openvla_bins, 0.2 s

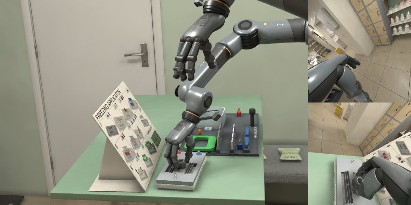R 93 198 1673, 7 95 30, -83 22 -52, 27, tips 18 25 123, 26 69 124, 6 69 124, -13 40 63. L 104 -83 1211, 7 95 30, 71 -25 66, 96, tips 17 13 122, 29 -106 123, 6 -107 125, -18 -107 121. Camera 748, -7 -95 -29

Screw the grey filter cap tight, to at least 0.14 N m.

128 128 128 128 128 128 105 128 127 129 129 130 128 128 129 129 128 128 128 128 128 128 128 128 128 255 128 128 128 128 128 128 128 128 128 128 128 128
